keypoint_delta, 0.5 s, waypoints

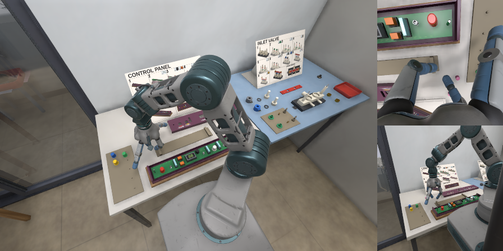R -173 672 399, 0 100 0, -90 1 44, 24, tips 0 -22 158, 124 0 138, 0 21 158, -124 0 138. Base. Head -23 52. Camera 758, 0 79 61, 100 0 0

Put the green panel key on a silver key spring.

R357509497504500501493500497t500500500i499500501m500500500r500500500 B500500500 E501500
